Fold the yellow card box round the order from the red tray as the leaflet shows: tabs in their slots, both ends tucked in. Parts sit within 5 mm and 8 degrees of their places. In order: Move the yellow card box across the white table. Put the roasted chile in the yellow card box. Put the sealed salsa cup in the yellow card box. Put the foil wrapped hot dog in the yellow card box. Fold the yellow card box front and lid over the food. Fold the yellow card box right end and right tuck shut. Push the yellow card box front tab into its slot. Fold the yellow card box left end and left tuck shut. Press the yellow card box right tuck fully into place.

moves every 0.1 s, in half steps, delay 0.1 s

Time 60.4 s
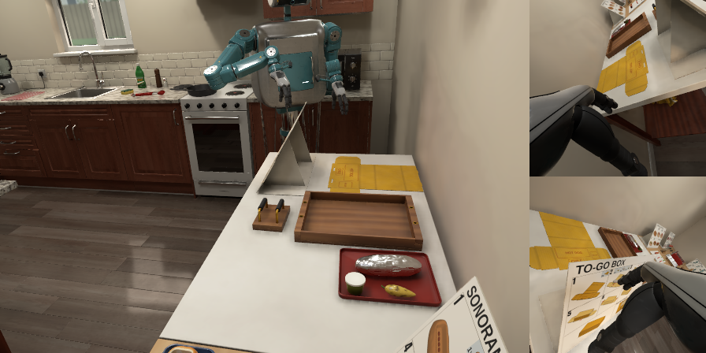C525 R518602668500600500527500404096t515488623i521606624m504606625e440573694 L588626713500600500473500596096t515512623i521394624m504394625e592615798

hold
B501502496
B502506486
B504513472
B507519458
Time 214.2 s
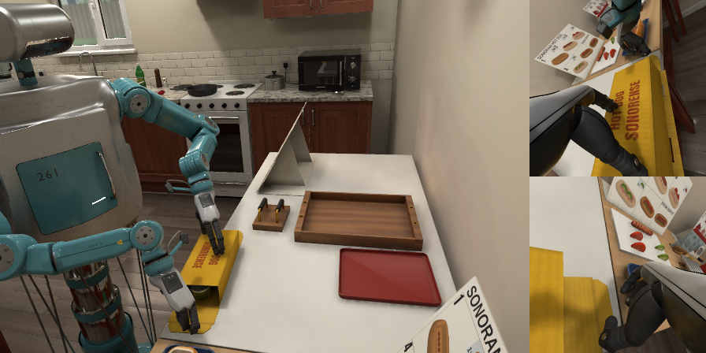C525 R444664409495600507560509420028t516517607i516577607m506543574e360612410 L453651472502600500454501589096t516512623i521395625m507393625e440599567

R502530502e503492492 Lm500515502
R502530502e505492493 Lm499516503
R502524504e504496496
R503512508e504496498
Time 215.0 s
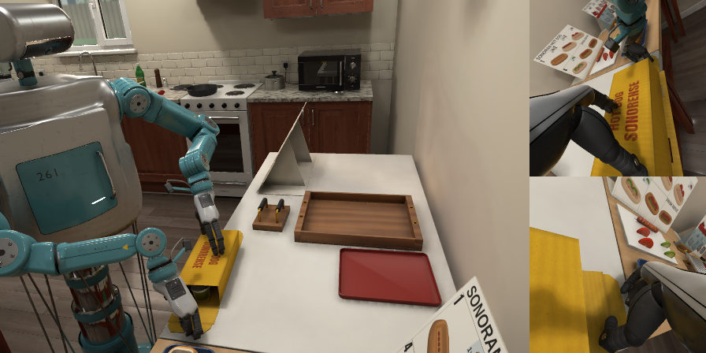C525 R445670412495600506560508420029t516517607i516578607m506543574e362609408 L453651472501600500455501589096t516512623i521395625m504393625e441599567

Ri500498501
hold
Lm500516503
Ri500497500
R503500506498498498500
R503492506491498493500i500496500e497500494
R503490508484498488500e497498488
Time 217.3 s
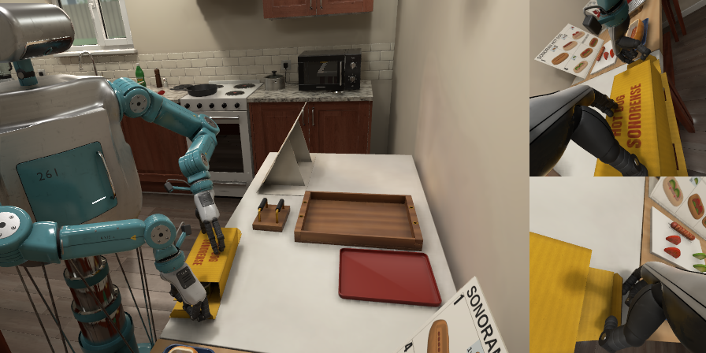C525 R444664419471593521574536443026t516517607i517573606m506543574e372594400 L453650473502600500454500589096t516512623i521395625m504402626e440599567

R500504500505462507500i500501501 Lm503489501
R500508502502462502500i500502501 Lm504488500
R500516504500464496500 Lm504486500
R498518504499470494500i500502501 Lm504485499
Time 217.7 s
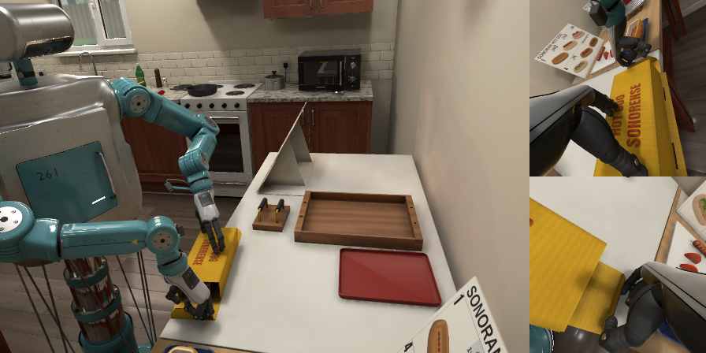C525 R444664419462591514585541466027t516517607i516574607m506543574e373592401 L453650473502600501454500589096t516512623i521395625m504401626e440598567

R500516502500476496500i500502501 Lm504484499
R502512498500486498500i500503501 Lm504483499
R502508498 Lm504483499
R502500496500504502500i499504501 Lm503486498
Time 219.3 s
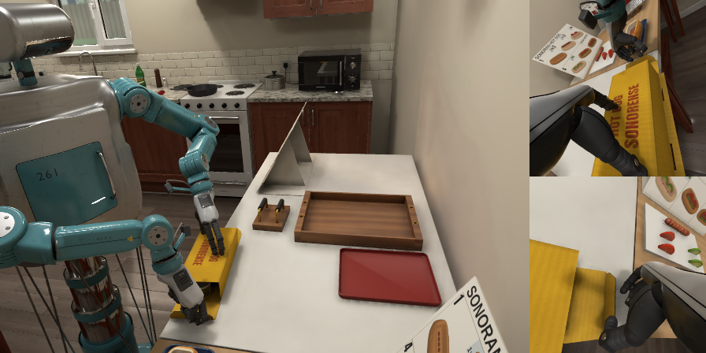C525 R444663416475594524568534435028t516517607i516577607m506543574e371594399 L452651473501600500455500589096t516512623i521397625m505387623e440599567

R502502500 L499520506i501494498m498512504
Lm498514504
Lm499515504
Li500501500m499515503
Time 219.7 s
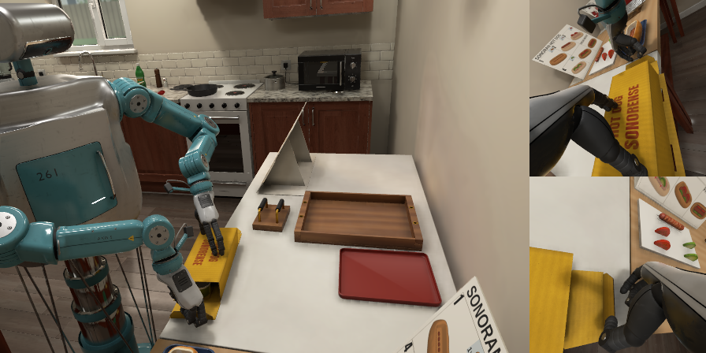C525 R444663415476594524565534432028t516517607i516577607m506543574e371594399 L452651472501600500455500590096t516512623i522392623m504388624e440599567

Lm499516503
Li500502501m499517503
R502500502 Lm499518503
hold
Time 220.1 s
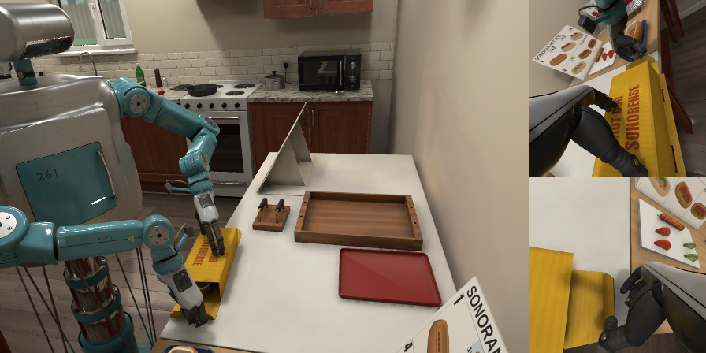C525 R444663416476594524565534432028t516517607i516577607m506543574e371594399 L453651472501600500456500590096t516512623i521394624m504389624e441599567

Lm499519503
Lm499520503
hold
L497520510509498507500m499521503
L499512506506498503500m499522503
L500502504504500502500
L498490502502500502500m500519503
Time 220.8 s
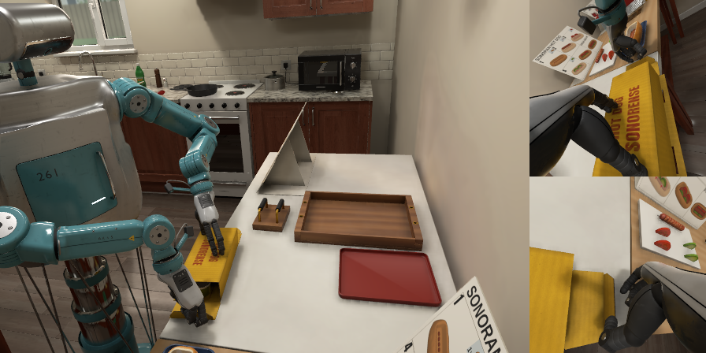C525 R445663416476594524565534432028t516517607i516577607m506543574e371594399 L453651472502600499456501590096t516512623i521394624m503398626e440599567

L500484502t500492501i500503501m501507500
L502486502502498502500t499486501i500509501m501499498
L502494502t499485501i500511501m501501498
L502498504t500487500i500512500m500504499
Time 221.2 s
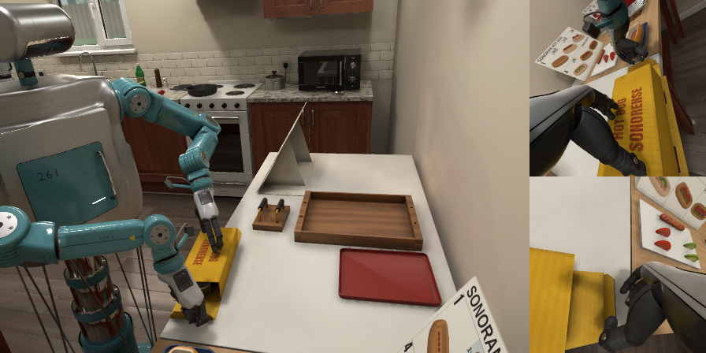C525 R445663416476594524565534432028t516517607i516577607m506543574e371594399 L453648472501600500456501590081t515501624i521401626m504409626e442597567

L504500504500498500500t500494500i500511500m500505500
Lt500495500i500504500m500504500
L502502504500498500500i500504500
L502500504t500496500i500502500
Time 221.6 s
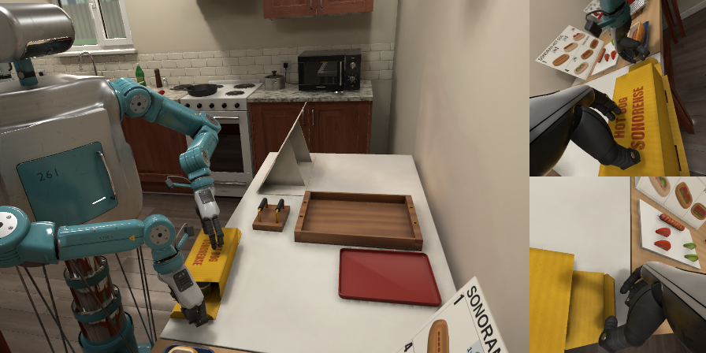C525 R445663416476594524565534432028t516517607i516577607m506543574e371594399 L453648473501600500455500589064t515492624i521412626m504414626e442597568

L504500504500498500500t501489500i500507500m500504500
L502500504t500499500i500501500m500501500
L502502504t500503500i500501500
L502502504500498502500i500499500
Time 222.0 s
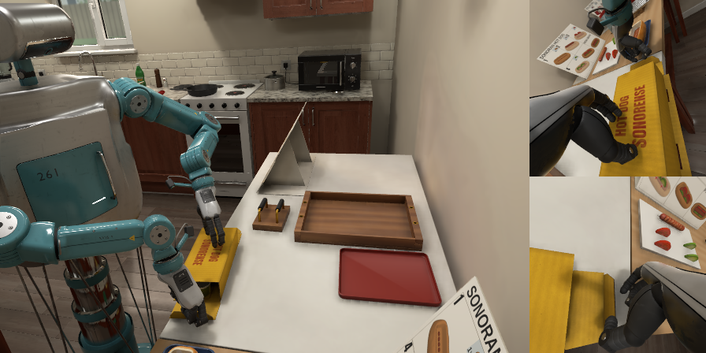C525 R445663416476594524565534432028t516517607i516577607m506543574e371594399 L454648473501600500454500589053t516485624i521417626m504417626e442596568

L504502504
L504500504
L502502504
L500510502
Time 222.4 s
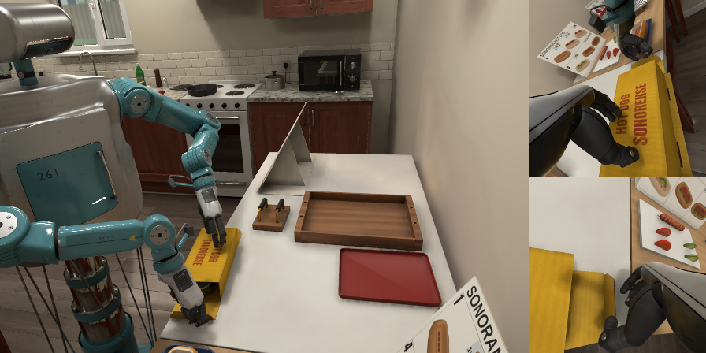C525 R445663416476594524565534432028t516517607i516577607m506543574e371594399 L455648474500600500453500588059t515490624i521416626m504416626e442595569

L500516500
L500520500
L500520500
L498522502
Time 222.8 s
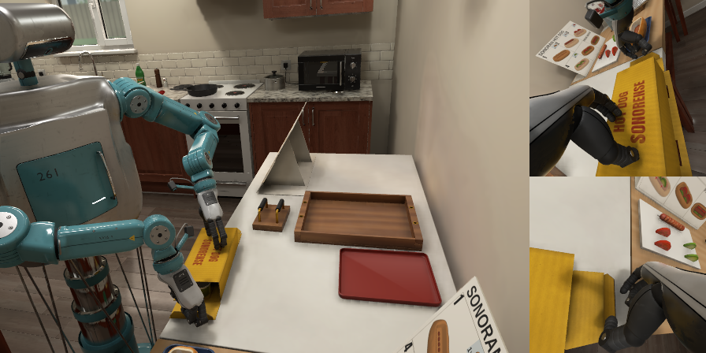C525 R445663416476594524565534432028t516517607i516577607m506543574e371594399 L455650474500600500453500588059t515490624i521416626m504417625e441596569

L498528502i500499500m500498500
Lm500497500
L498530504i500498500
Li500497500m500497501
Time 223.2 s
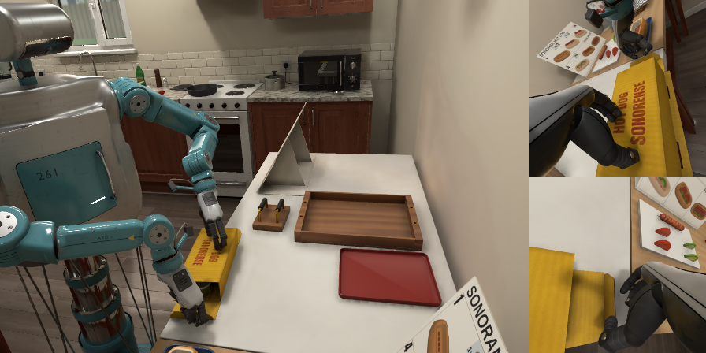C525 R444663416476594524565534432028t516517607i516577607m506543574e371594399 L455651474500600499453501588060t514492624i521418625m504417625e441597568

Lt501498501m500497501
R502502500500500498500 Li501496500
R502504504493502493500 Lt501497500
R503506508486506486500 Lt501497500i501496500
R503508512480510480500 Li501495500m501496501
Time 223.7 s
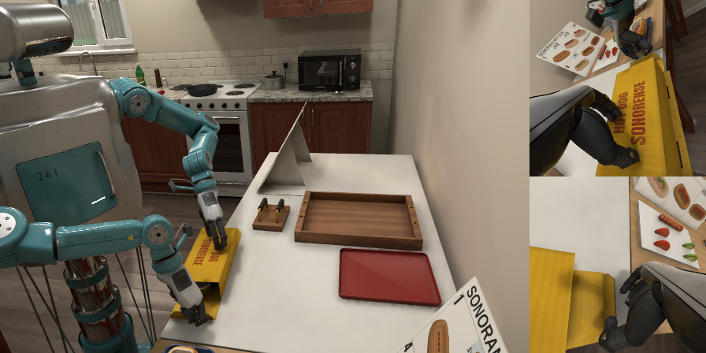C525 R445663416480596521566529430028t516517607i516577607m506543574e370595399 L455651474500600500453500588060t514492624i521417625m504416625e441597568

R502510514475510479500e497510506 Lt502497501i501495501
R504510514475510479500e499512512 Lt502497501m500496502
R504508514480508482500e496518519 Lt502496501
R504506516493502493500
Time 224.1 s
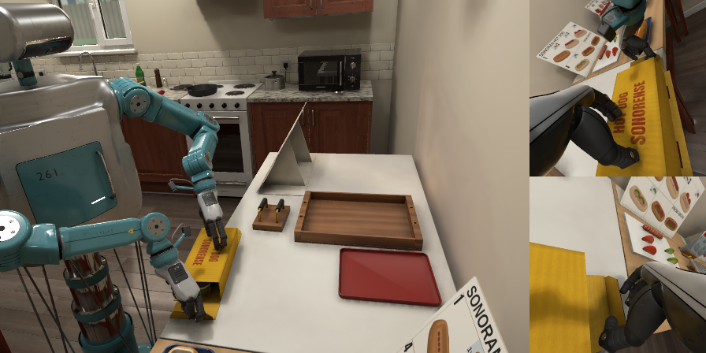C525 R445665418494600507563509423028t516517607i516577607m506543574e370597400 L455651474500600499453501588061t515492624i521416625m504416625e441597568

R504502514504494504500 Li501495500
R503500508514490514500
R504498504521486522500
R504494504525484523500i500500501
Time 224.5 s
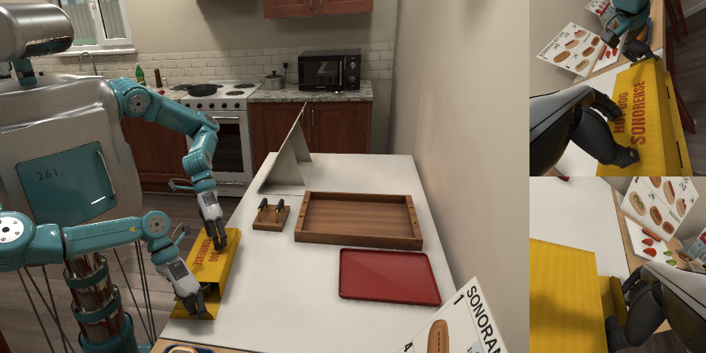C525 R445665421493599507565510425028t516517607i516577607m506543574e370598402 L455650474501600499453501588061t515491624i522414626m504416625e441597568

R504494502523484523500 Lt501495500i499501500m500500501
R502498500518478520500 Lt501491500i499505500m500502500
R502500500512470517500i500499500 Lt501486499i499509500m500504500
R500502500507464511500
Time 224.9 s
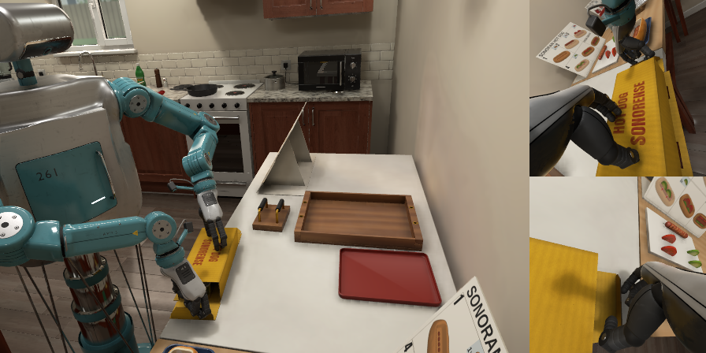C525 R445664422474594521572534440028t516517607i516578608m506543574e372594402 L455651473500600499453501589062t514492624i521414626m504417625e441597568

R500502502505462509500i500498500 Li499508500
R500504500505462507500 Lt502487500i500507500
R500506502503464506500 Lt502488500i500506500m500502500
R500512502500464500500i500499499 Lt502490500i500505500m500501500
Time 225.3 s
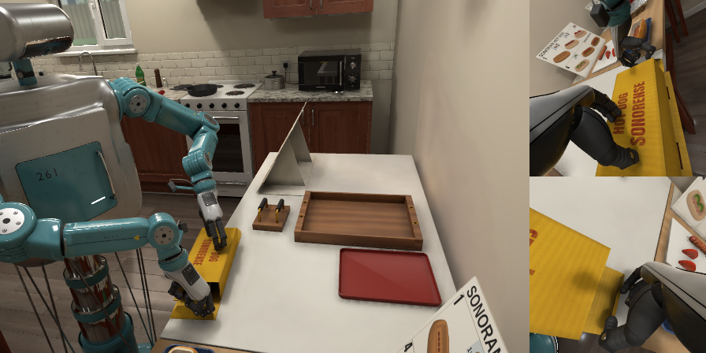C525 R444664422463591516583541463028t516517607i516577608m506543574e373593403 L455651473500600499453501589061t514492624i521414626m504417625e441597568

R500518504499466494500 Lt502491500i500504500
R500516504499472494500 Lt502492500i500503500
R500512504500482496500 Lt502493500
R502508502500490498500i500501500 Lm501500500
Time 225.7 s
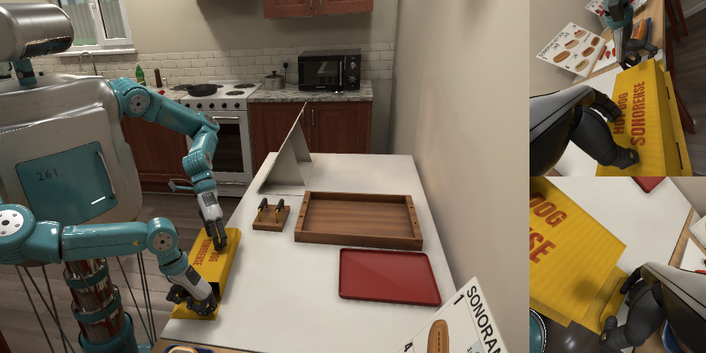C525 R444666422463593508590538480027t516517607i516576607m506543574e372594402 L455651473500600499453501589062t514492624i521414625m504417625e441597568

R502502500500498500500 Lt501494500i500502500
R502492496500508504500
R503484494500518504500i500501501 Lt501495500
R503482492500526502500i500501501e505488491 Li500501500m500499500
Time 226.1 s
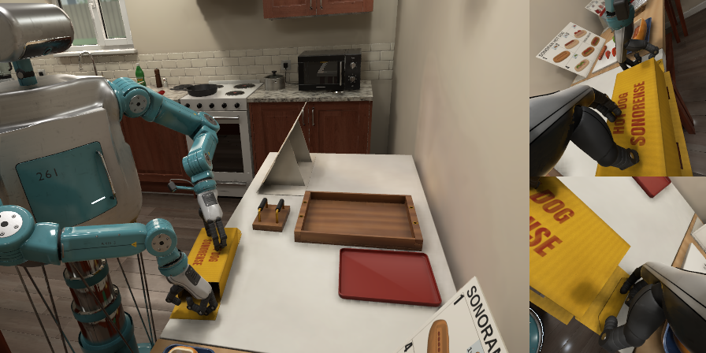C525 R443666422463593507591538482028t516517607i516576607m506543574e372594402 L455651473500600499453501588062t514492624i521414625m504417625e441597568

R503486492500532502500i500501501 Lt501496501m500499501
R503490490500534500500
R503492492500534500500 Lt501497501
R505498491498534498500
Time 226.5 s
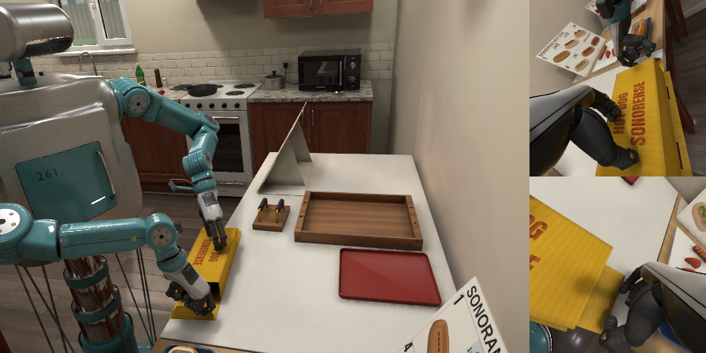C525 R444663421465592515585538463028t516517607i516577608m506543574e372593400 L455651473500600499453501588062t514492624i521414625m504417624e441597568

R505502493498534496500 Lt501496500
R503502494498532496500 Lt501494500i500502500
R503502494498528496500
R504502496498522496500
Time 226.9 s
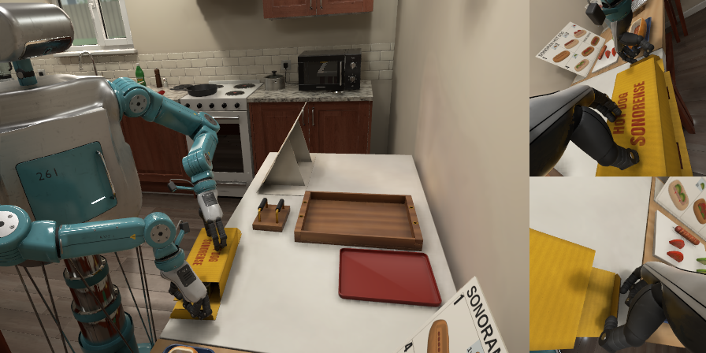C525 R444662419471593522574536443028t516517607i516577608m506543574e372594400 L455651473500600499453501588062t514493624i521414625m504417625e441597568

R504502498498516498500 Lt501495501
Lt501496501
Li500501501
R502502500500500500500
